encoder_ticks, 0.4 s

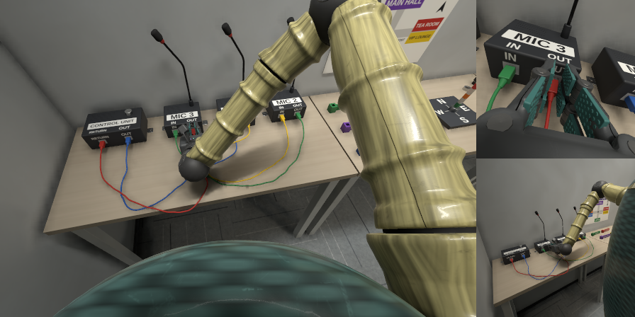R joints 109 0 45 118 18 84 140, 704 155 56, 94 17 -31, 17 -98 -1, 14. Torso joints 543. Base. Camera 125 -1 634, 61 -1 -79, -1 -100 0
3292,2044,2557,3391,2253,3000,3637,14,543,0,0,2048

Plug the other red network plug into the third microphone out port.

3288,2041,2551,3362,2242,2986,3637,0,543,0,0,2048
